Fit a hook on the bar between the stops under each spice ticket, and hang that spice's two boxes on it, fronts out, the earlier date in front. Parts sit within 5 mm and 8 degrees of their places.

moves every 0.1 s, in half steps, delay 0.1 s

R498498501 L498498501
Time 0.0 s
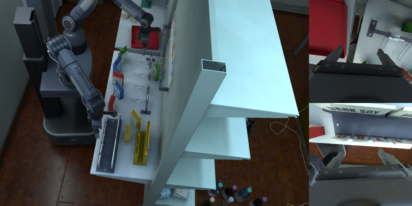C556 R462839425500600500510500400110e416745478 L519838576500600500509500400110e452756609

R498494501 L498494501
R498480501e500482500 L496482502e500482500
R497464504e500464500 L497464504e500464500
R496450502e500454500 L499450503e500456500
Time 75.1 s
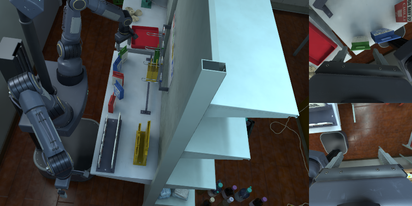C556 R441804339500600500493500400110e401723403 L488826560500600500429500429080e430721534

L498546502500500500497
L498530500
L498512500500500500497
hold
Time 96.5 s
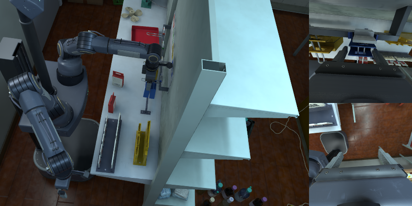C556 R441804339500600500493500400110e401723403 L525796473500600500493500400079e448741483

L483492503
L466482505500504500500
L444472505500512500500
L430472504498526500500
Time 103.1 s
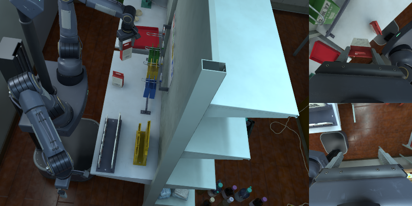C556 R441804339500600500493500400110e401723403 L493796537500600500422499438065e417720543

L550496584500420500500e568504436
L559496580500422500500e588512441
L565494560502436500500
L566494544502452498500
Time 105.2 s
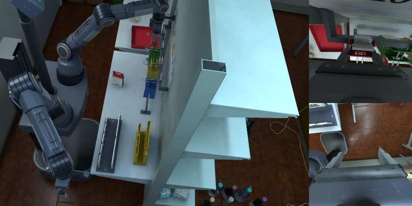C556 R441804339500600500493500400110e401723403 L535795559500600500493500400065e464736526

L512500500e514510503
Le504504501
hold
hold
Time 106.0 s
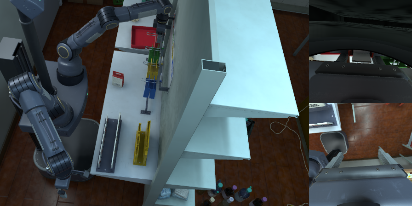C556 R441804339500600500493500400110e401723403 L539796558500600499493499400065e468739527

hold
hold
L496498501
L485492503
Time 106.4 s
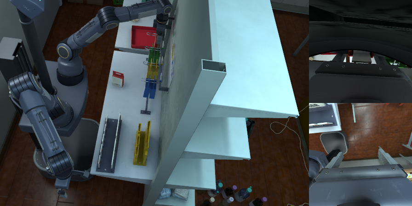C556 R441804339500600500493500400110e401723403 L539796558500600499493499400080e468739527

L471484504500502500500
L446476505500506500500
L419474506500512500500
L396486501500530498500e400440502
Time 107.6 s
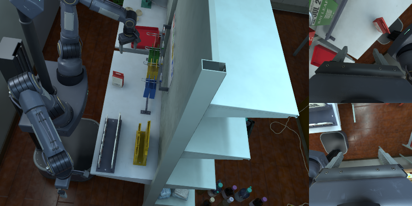C556 R441804339500600500493500400110e401723403 L494808535500600500409500458080e422720541

L454554405500580500500e501498486
L462546419500570500500e507498477
L469538432498556500500
L479526455498538500500
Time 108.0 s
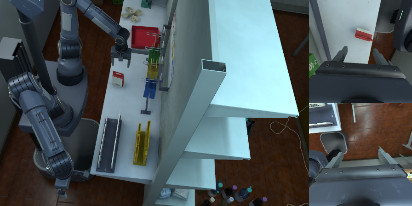C556 R441804339500600500493500400110e401723403 L485819516500600500401500512080e421720538

L485514472498522500500
L492506488498510500500
hold
hold
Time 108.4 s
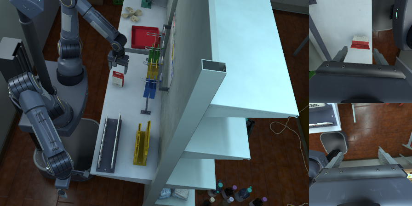C556 R441804339500600500493500400110e401723403 L483822511500600500404501527080e423719536

L500498502
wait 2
L500510502500500500497
L500522502502500500496
L500538502
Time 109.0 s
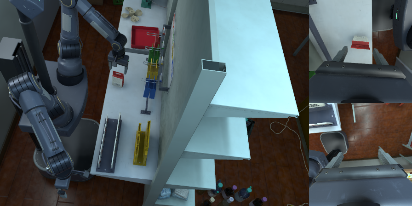C556 R441804339500600500493500400110e401723403 L483823511500600499404501527080e423719535

L498550500500500500497
L498544502
L498530502500498500497
L500512502
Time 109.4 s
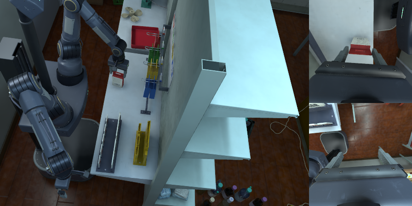C556 R441804339500600500493500400110e401723403 L483832511500600500404500527073e429720529

L498504502498500500497
hold
L498498502500500500497
hold
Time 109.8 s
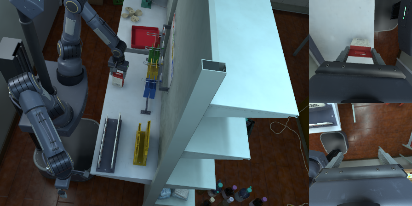C556 R441804339500600500493500400110e401723403 L483834510500600500404500526067e430720528

L500500502
L500498502
L500486502
L499470504e479496512
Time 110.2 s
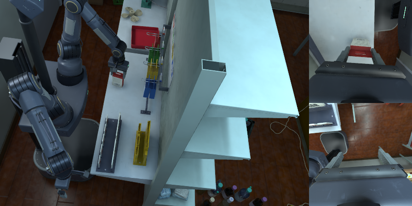C556 R441804339500600500493500400110e401723403 L483834510500600500403500526065e430720528

L500446508500492500500
L505424517500480500500
L510418541500456500500
L517422565500434500500
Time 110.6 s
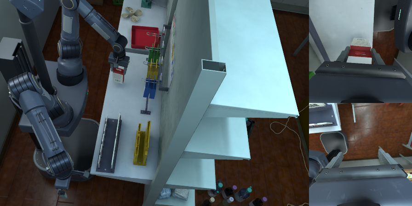C556 R441804339500600500493500400110e401723403 L484823512500600500402500520065e423719534

L525434579500422500500
L529446586500416500500e488504528
L530456590500416500500e496502509
L530460590500416500500e505498495
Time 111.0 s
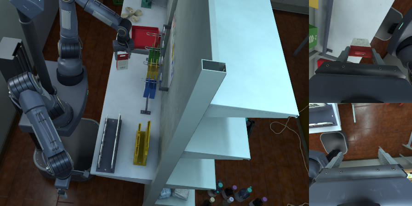C556 R441804339500600500493500400110e401723403 L489809527500600499406500466065e418720544

L535464589500416500500e517496475
L541466588502416500500
L552466586502416500500
L562466576500422500500
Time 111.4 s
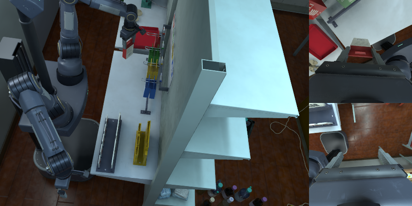C556 R441804339500600500493500400110e401723403 L497801547500600499444500417065e422720540

L568474557500438500500
L572480539500454500500
L555488520500474498500
L535494507
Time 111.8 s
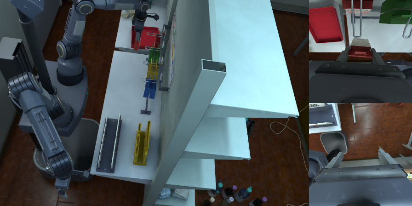C556 R441804339500600500493500400110e401723403 L511795559500600499489499401065e440723529

L516496501
L502498500500500500500
hold
L498500502
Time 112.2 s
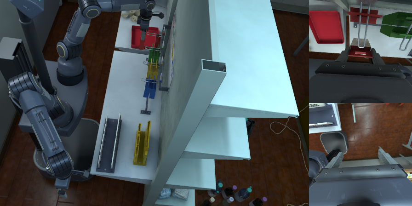C556 R441804339500600500493500400110e401723403 L516794560500600499493500400065e445725528

L500500502
L508498502
L516498499
L529500498
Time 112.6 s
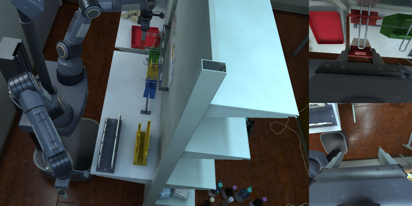C556 R441804339500600500493500400110e401723403 L518794560500600500493500400065e446725528

L539500498500500498500
L545502499e547526489
L545504499
L539506500
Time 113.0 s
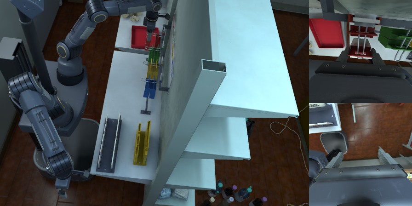C556 R441804339500600500494500400110e401723403 L525794559501600500493500400065e454729527

L525504499
L510502500
hold
hold
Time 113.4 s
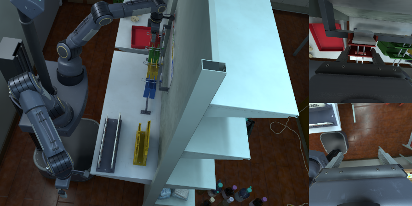C556 R441804339500600500493500400110e401723403 L531796559501600500494500400065e460733526

hold
L498498502500500500515
hold
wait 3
L498500502
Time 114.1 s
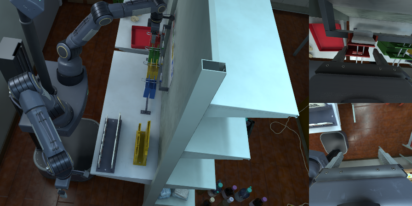C556 R441804339500600500493500400110e401723403 L531796559501600500493500400080e460733526

hold
L489494502
L475486503
L454476507
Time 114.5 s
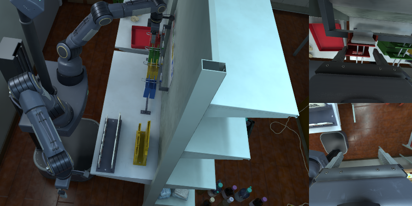C556 R441804339500600500493500400110e401723403 L531796559501600500493500400080e459733526

L432474511
L410484522
L397500532e409460524
L405514536e421472529
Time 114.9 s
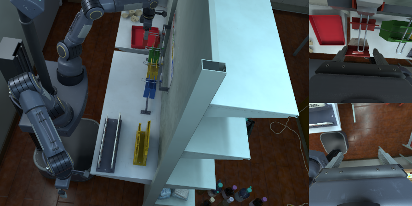C556 R441804339500600500493500400110e401723403 L518791561501600500494500400080e446726529

L422520533
L448518524
L469510514
L484504507
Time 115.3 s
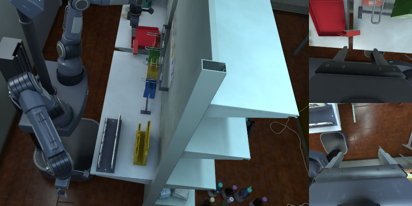C556 R441804339500600500493500400110e401723403 L501795568501600500493500400080e431721535

hold
L498500502
hold
hold
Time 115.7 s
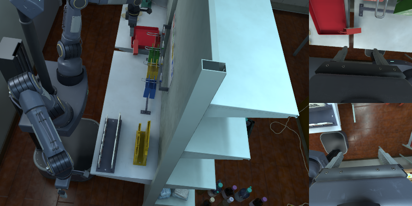C556 R441804339500600500493500400110e401723403 L500796569501600500493500400080e430721536

hold
hold
L496498499
hold
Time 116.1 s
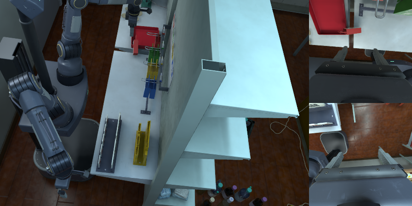C556 R441804339500600500493500400110e401723403 L500796569501600500493500400080e430721536

hold
hold
L499504506496500499500
L499510514492498498500
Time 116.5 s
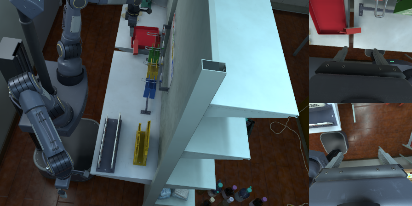C556 R441804339500600500493500400110e401723403 L499795568501600500493500400080e429721537

L500518529484496497500
L500526539476496495500
L500534549471494494500
L503538556467492493500
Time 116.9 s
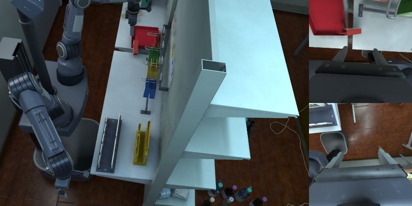C556 R441804339500600500493500400110e401723403 L500799573503599489496489401080e433722540

L502538558465492493500
L502538560465492493500
L500538559464492495500
L500538559464492495500
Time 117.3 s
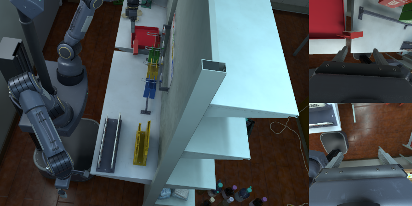C556 R441804339500600500493500400110e401723403 L501808585508593464500464407080e448729549

L500538561465492493500
L500536561465490493500
L500536561465490493500
L501538555465492493500
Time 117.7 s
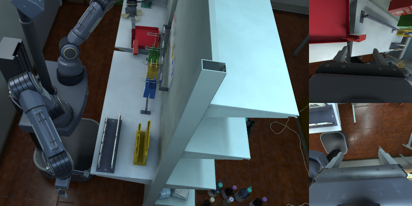C556 R442804339500600500493500400110e401723403 L502815596514582444502443418080e460744566

L504540540467492493500e505582585
L506544520466492495500e492570570
L508542491471492494500e486544546
L508540469476494495500e488524528
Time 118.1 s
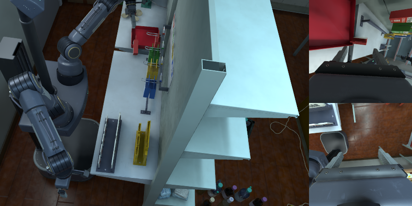C556 R441804340500600500493500400110e401723403 L503825606522561424503422438080e462762583

L509530467484496497500e489510516
R498500498 L504518478490498498500e494508511
L500508490e497502504
hold
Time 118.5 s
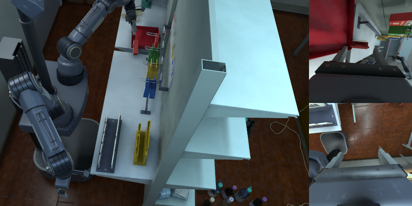C556 R441804339500600500493500400110e401723403 L505831601526550417503414449080e460765588

hold
hold
L500502492
L504510482
L508516469
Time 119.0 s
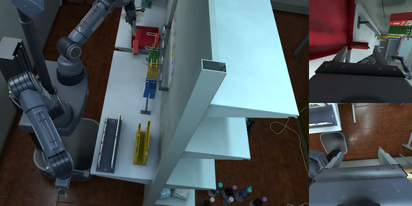C556 R442804339500600500493500400110e401723403 L505832600526549417503414450080e460765587

L510522461
L507518465
L505512475
L503506486
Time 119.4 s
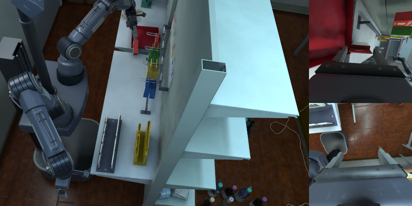C556 R442804339500600500493500400110e401723403 L507837593526549417503414450080e462764585

hold
L498498500
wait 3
L498498500500500500497
L498498500500500500496
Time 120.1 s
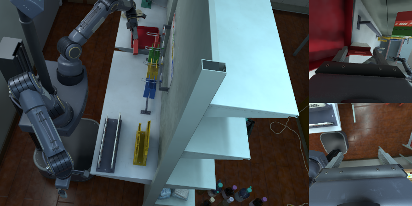C556 R442804339500600500493500400110e401723403 L508838592526549417503414450080e462763584

hold
hold
L496498499500500500497
hold
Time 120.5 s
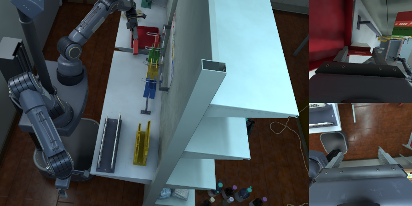C556 R442804339500600500493500400110e401723403 L508838592526549417503414450073e462763584

L498498500500498500497
hold
L498498500500500500497
hold
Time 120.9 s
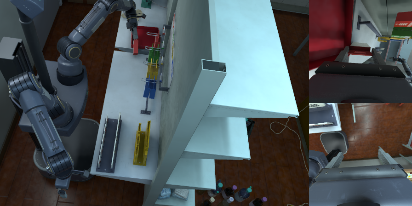C556 R441804339500600500493500400110e401723403 L508838592526549417504414450067e462763584

L498498500500500500497
hold
hold
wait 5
L498486500502500500500
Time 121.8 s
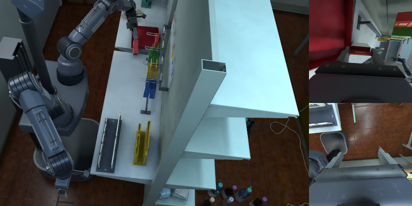C556 R441804339500600500493500400110e401723403 L508838592526550417504414450065e462763584

L498470500504500499500
L497448495508502500500
L498434489514502501500
L501434476525504499500
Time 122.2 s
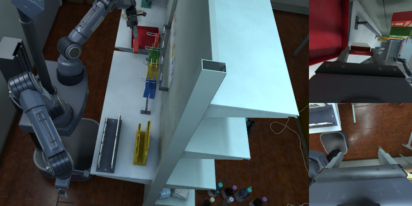C556 R441804339500600500493500400110e401723403 L508832591526552419503415447065e460758582

L502446462533504499500
L503454456537504499500
L503454456537504499500
L503452456539504500500
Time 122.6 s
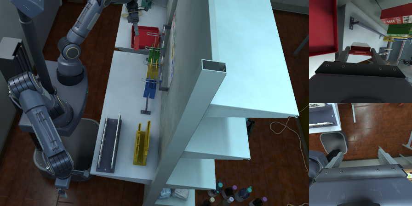C556 R441804339500600500493500400110e401722403 L509820585524569432502429429065e453742570

L503454456536504501500
L503454456537504499500
L503454458537504499500
L503450458539506500500
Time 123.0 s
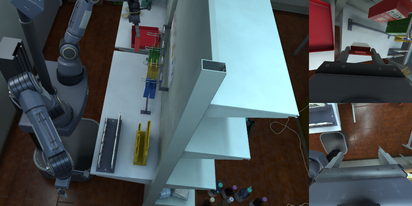C556 R441804339500600500493500400110e401723403 L510811575522585453499452412065e440729559

L505450458539506500500
L505452458537504499500
L505454458536504501500
L509458467533504501500
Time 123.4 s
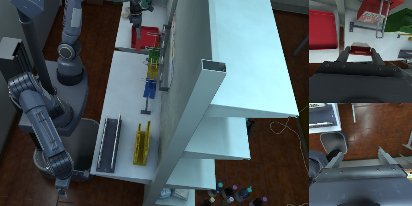C556 R441804339500600500493500400110e401723403 L511800566521595478496479402065e427724555

L517466475527502499500
L523478486516502499500
L524490495510502500500
L514498501
